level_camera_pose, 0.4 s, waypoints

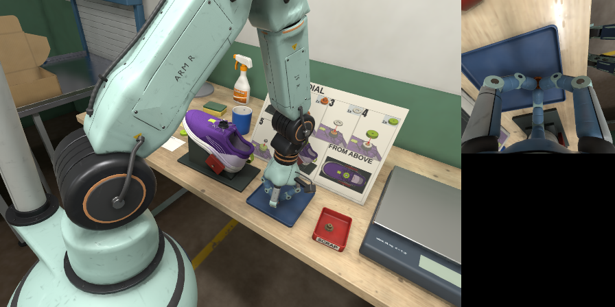R 160 546 529, 0 100 0, -99 0 -14, 7, tips 0 -11 131, 10 5 132, -10 6 132. Base. Camera 572, 3 59 81, 100 -6 0
R540636382500600500401500486007t500500500i500500500m500500500 B500500500

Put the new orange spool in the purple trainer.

R536598386501600500403500475000t500507496i491495494m509495493
